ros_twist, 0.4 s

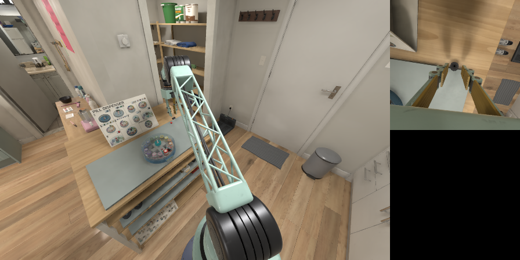R 959 -449 77, -7 0 -100, 5 -100 0, 45. Base. Camera 42 150 746, 55 -54 -64, -70 -71 0

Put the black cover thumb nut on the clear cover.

twist: {linear: {x: 0.015, y: 0.002, z: -0.026}, angular: {x: -0.01, y: 0.32, z: -0.01}}
gripper: {position: 0.045}
cmd_vel: {linear: {x: 0.000, y: 0.000}, angular: {z: 0.000}}
